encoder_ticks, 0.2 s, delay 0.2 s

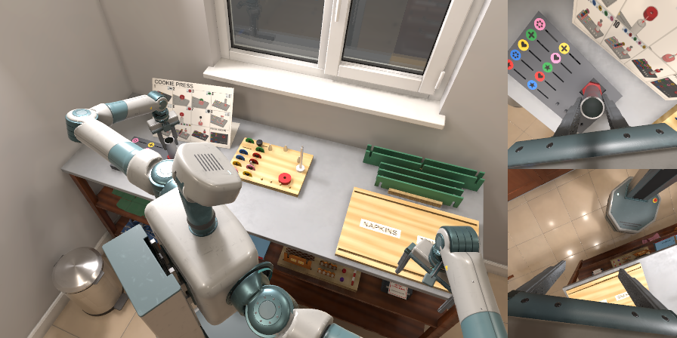R joints 107 71 -94 122 -79 97 -129, 469 -393 333, 0 0 -100, 0 100 0, 128. L joints 87 110 -107 98 -92 70 72, 260 752 119, 0 0 -100, 100 -10 0, 47. Torso joints 722. Base. Camera -101 -451 1330, 36 53 -77, 80 -60 -4
3267,2854,974,3433,1150,3152,585,128,3042,3296,827,3157,1002,2844,2871,47,722,0,0,2048

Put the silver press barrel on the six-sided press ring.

3268,2853,974,3433,1151,3153,585,128,3039,3295,827,3155,1006,2841,2234,37,721,0,0,2048
